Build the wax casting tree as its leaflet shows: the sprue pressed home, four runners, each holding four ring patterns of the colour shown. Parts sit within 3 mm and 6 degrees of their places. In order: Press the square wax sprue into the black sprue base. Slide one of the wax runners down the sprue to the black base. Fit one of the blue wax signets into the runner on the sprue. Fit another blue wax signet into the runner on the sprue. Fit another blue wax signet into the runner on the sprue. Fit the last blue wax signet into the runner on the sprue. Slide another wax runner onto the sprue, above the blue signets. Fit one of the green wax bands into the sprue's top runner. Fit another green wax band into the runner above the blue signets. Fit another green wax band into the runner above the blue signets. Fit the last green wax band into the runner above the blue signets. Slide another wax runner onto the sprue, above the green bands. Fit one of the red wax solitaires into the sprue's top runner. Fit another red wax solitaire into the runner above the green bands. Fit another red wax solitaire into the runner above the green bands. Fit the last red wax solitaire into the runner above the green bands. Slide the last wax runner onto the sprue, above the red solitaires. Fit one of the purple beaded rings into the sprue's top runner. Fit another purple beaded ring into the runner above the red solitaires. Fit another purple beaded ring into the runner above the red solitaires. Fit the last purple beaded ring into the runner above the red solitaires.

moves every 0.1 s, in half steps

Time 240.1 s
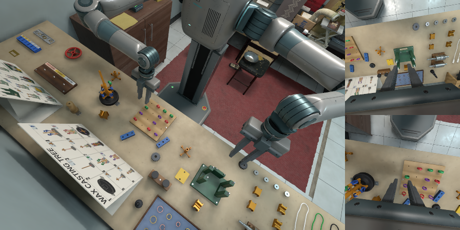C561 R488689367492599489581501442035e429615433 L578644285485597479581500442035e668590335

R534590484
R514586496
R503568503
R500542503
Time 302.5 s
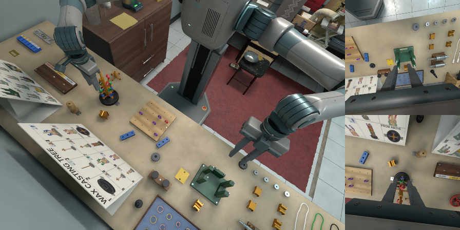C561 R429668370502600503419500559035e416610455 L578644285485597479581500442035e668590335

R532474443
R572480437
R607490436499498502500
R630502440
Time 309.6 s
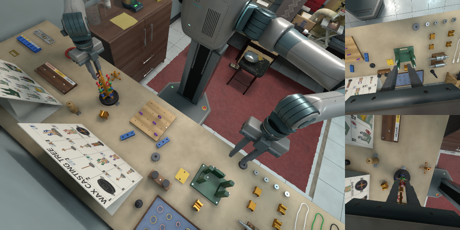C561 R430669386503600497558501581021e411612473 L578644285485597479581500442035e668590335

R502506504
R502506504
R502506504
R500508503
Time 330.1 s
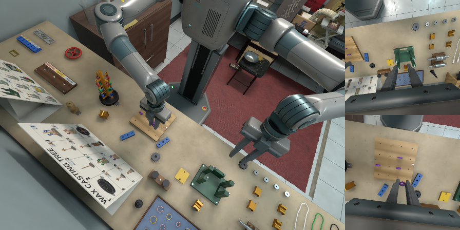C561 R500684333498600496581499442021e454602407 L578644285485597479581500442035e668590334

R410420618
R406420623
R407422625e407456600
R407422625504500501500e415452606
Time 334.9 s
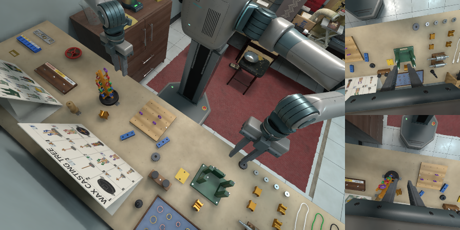C561 R462656382498600498581500442035e416584459 L578644285485597479581500442035e668590335

R592594407
R579614410
R574624413
R568628416
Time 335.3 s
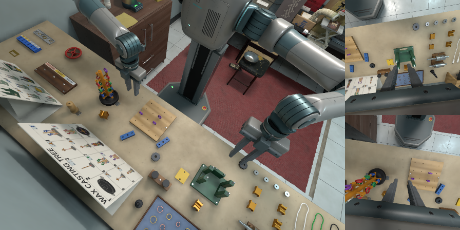C561 R475673367498600498581500442035e424593439 L578644285485597479581500442035e668591335

R563628422
R550624438
R532616462
R516604482
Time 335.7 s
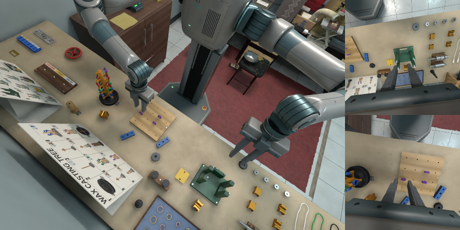C561 R483692357498600498581500442035e433605426 L578644285485597479581500442035e668591335

R504592495
R500570500
R500544503
hold
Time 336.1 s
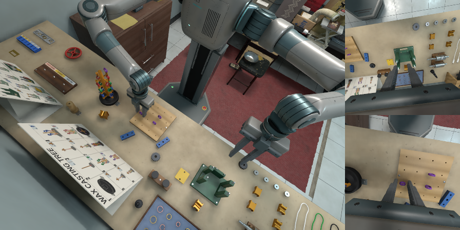C561 R484703356498600497581500442035e435613425 L578644285485597479581500442035e668591335

hold
hold
hold
R499500504500500500465
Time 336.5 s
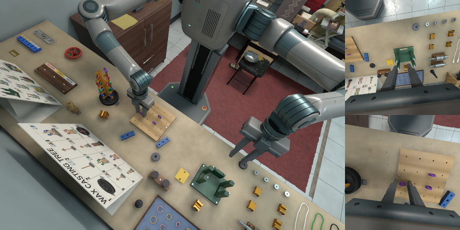C561 R484703356498600497581500442034e435613425 L578644285485597479581500442035e668591335

hold
hold
hold
R500496503
R500476503
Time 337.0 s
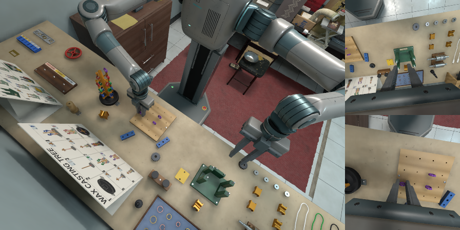C561 R484703356498600497581500442021e435613425 L578644285485597479581500442035e668591335

R499448504e504470493
R496420505499506502500
R488400508500516500500
R471392515500542500500
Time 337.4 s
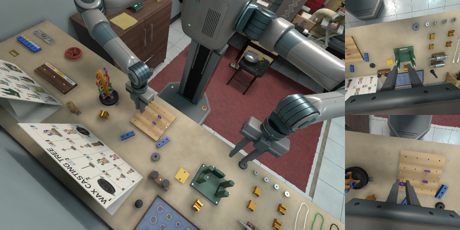C561 R482691357498600497578500438021e433606426 L578644285485597479581500442035e668590335

R451386524500568500500
R433386530500592500500
R425384533498604499500
R419384536500610497500
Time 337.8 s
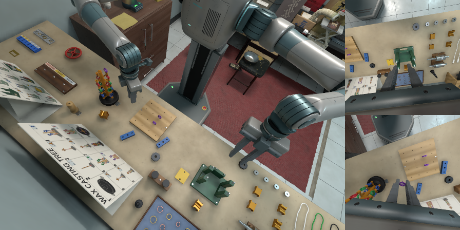C561 R472672361497600498540499408021e428595433 L578644285485597479581500442035e668590335

R418386538501612498500e474442549
R413396541501614498500e477446549
R410410547500614500500e477452552
R404440558500608500500e472470560
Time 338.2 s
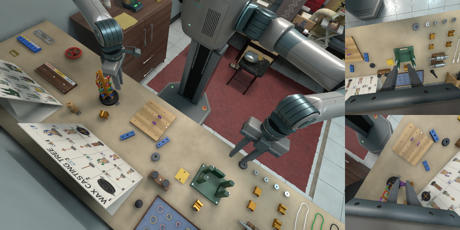C561 R458656367497600500478499402021e423585443 L578644285485597479581500442035e668590335

R402470563500596500500
R413500560500570500500
R432516550500544500500
R459518533
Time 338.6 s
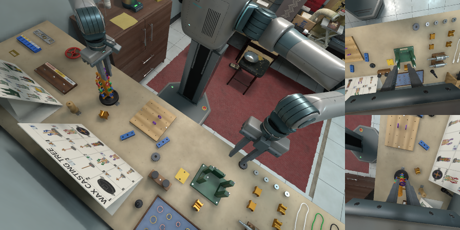C561 R445655375497600501444499417021e417583456 L578644285485597479581500442035e668590335

hold
hold
R499502504
hold
hold
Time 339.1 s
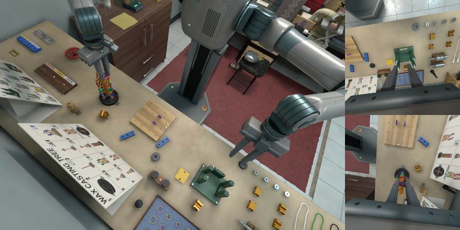C561 R443656377497600501442499419021e416584458 L578644285485597479581500442035e668590335

R499506504
R499510504
R500512503
R500510503
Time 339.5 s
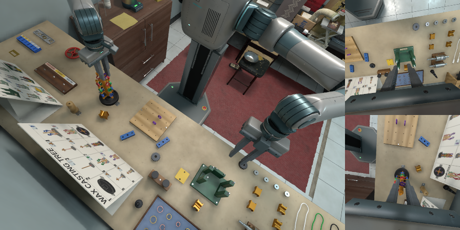C561 R443657377497600501442499419021e416585458 L578644285485597479581500442035e668590335

R502508504
R502506504
R502506504
R500506503
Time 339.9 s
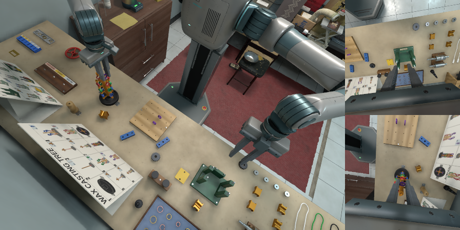C561 R443658377497600501442499419021e416585458 L578644285485597479581500442035e668590335

R500506503
R500508503
R502510504
R502510504
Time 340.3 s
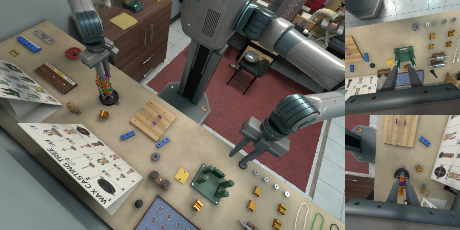C561 R443659377497600501442499419021e416586458 L578644285485597479581500442035e668590335

R502508504
hold
hold
R500502503
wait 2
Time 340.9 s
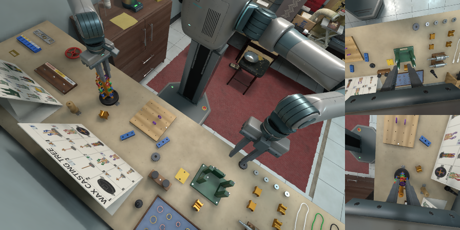C561 R443660377497600501442499419021e416586458 L578644285485597479581500442035e668590335

R500500503500500500514
hold
hold
hold
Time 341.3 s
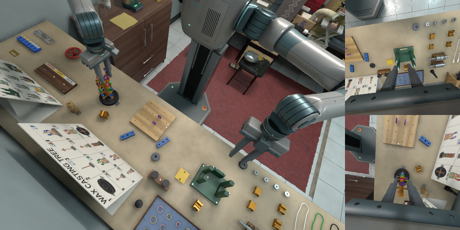C561 R443660377497600501442499419035e416586458 L578644285485597479581500442035e668590335

R510494498
R524482487
R545470472
R563462459
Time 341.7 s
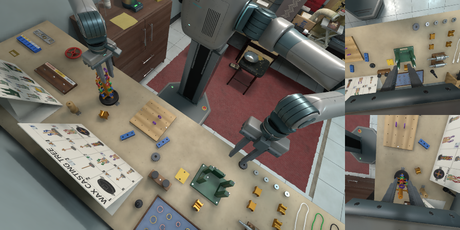C561 R447657374497600501442499419035e417585455 L578644285485597479581500442035e668590335

R580472452500510500500
R595492450500526500500e551490406
R607522454500550500500e554504402
R616550459500576500500
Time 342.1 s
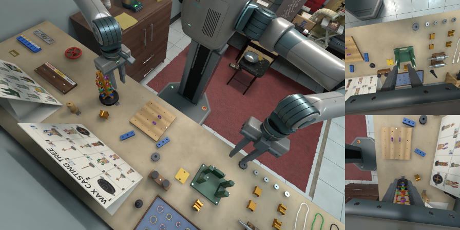C561 R462656365497600502429500429035e424582443 L578644285485597479581500442035e668590335

R621572466500594500500
R622582467498604499500
R624586469498608499500
R624588469498610499500
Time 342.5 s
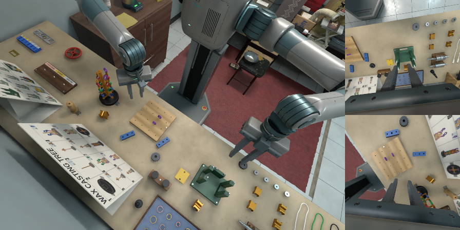C561 R482669359499600504402500478035e432586429 L578644285485597479581500442035e668590335

R624588469498610499500
R624590469498610499500e579554413
R617590471498604499500e577558421
R602592476497592500500
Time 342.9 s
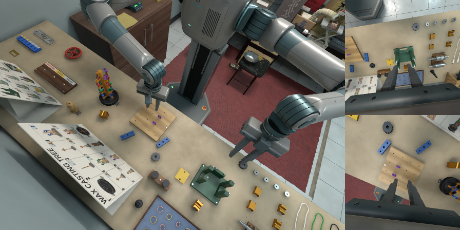C561 R501683354501600504407499536035e444593416 L578644285485597479581500442035e668590335

R577592484497568500500
R546592492498542499500
R523586498
R507578501
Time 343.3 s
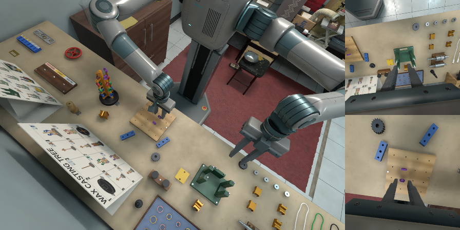C561 R508697352502600503418500558035e451602410 L578644285485597479581500442035e668590334

R502562504
hold
R502518504
hold
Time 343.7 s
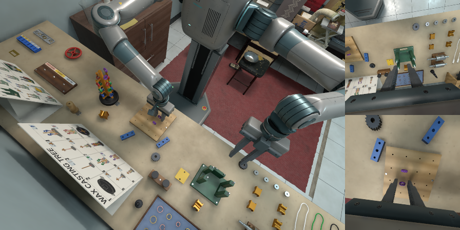C561 R509703352502600503419500558035e451607409 L578644285485597479581500442035e668590335

hold
hold
R500500503500500500465
hold
R500500503
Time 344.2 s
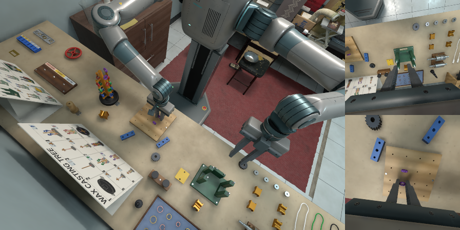C561 R509703352502600503418500558021e451608409 L578644285485597479581500442035e668590335

hold
R500496503
R500472503
R499444504
R490416505
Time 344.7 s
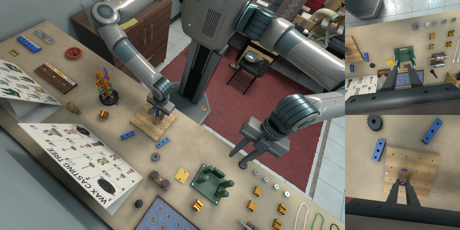C561 R509700352502600503418500558021e451605409 L578644285485597479581500442035e668590335

R476400506
R443400509
R409408512
R381414514
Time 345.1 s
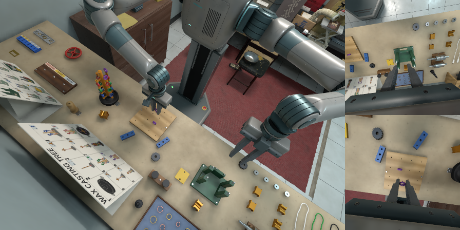C561 R501684352502600503418500558021e445596414 L578644285485597479581500442035e668590335

R366420515
R360420517
R358420516e451464561
R358418516e459466554
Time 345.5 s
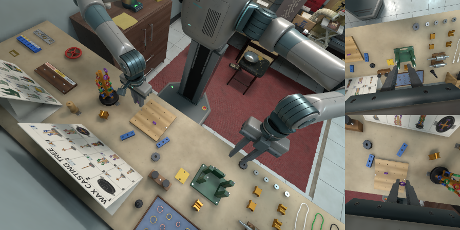C561 R479672354503600503418501558021e434589426 L578644285485597479581500442035e668590335

R358418516500500503500
R357422520
R356426525
R357438541
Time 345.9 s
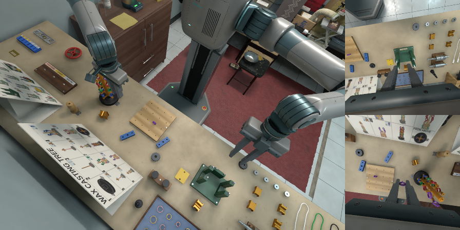C561 R457659357502600503418500558021e427582437 L578644285485597479581500442035e668590335

R361454558
R373476576
R393494583
R431510578
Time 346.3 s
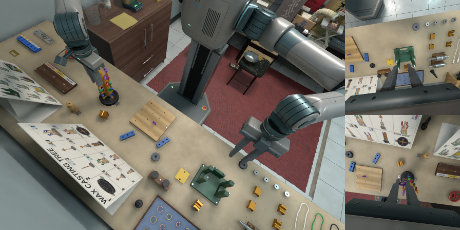C561 R436653366502600503418500558021e420581451 L578644285485597479581500442035e668590335

R467520567
R492520546
hold
hold
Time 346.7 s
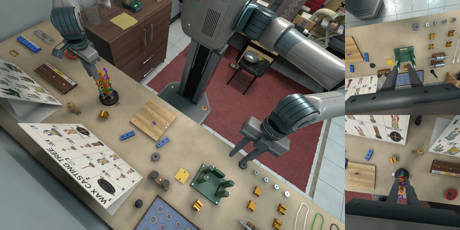C561 R432656375501600503418499558021e416583459 L578644285485597479581500442035e668590335

hold
hold
R500506503501502498500
R500510503
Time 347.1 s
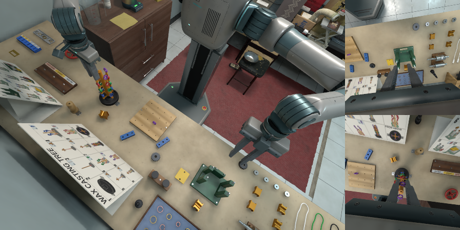C561 R432656375502600503419499558021e416583459 L578644285485597479581500442035e668590335

R500512503
hold
R502508504
R502506504
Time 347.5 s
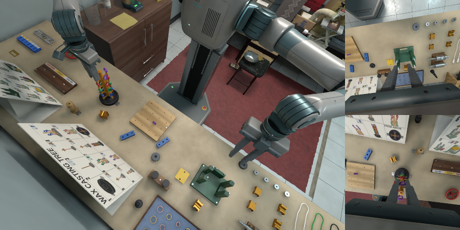C561 R432657375502600504419499559021e416584459 L578644285485597479581500442035e668590335

R502506504
R500506503
R500506503
R500508503
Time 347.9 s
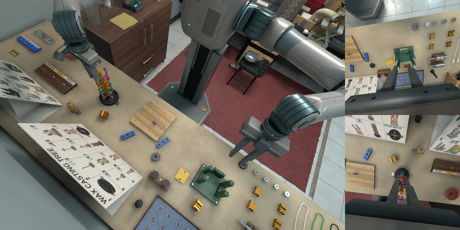C561 R432658375502600504419499559021e416584459 L578644285485597479581500442035e668590335

R500510503
R500510503
R500508503
hold
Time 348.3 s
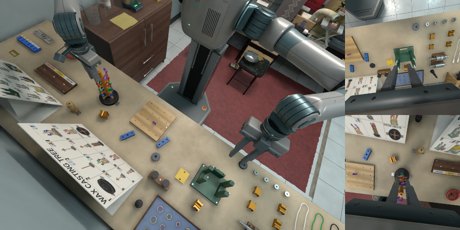C561 R432660375502600504419499559021e416585459 L578644285485597479581500442035e668590335

hold
hold
R500502503498500499514
hold
hold
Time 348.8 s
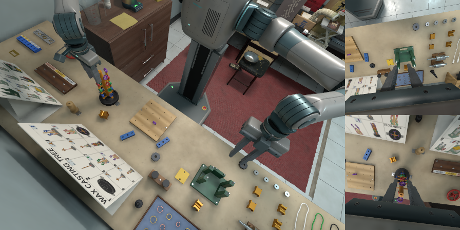C561 R432660375502600503419500559035e416585459 L578644285485597479581500442035e668590335

R502500504
R499498502
R490486487
R481474470
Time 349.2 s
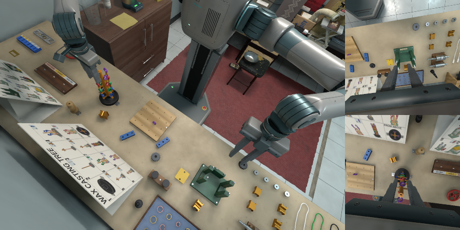C561 R431659374503600503419500559035e416585458 L578644285485597479581500442035e668590335

R484468457e529490435
R497470451
R535474443
R574482437
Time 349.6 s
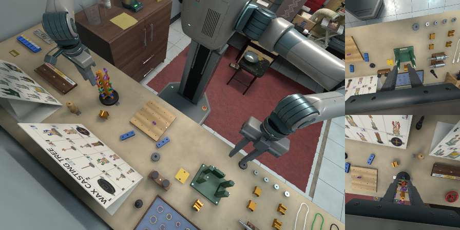C561 R430654366503600504419500559035e419582451 L578644285485597479581500442035e668591335

R609498433
R630518437
R637544446
R638564457
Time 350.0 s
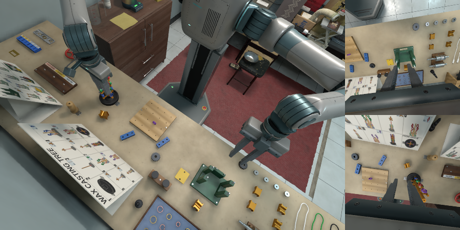C561 R449656355502600504419500559035e427582438 L578644285485597479581500442035e668590335

R638578467
R637582472
R638584473
R637586472e570550415
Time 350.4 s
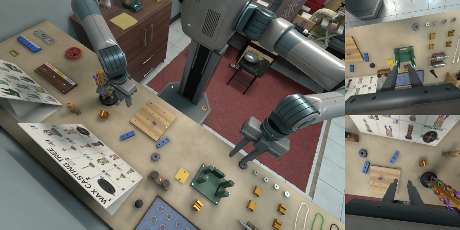C561 R471668349502600504419500559035e434588426 L578644285485597479581500442035e668590335

R638586473499498502500e578552414
R635586473
R626590476
R609590480498500499500
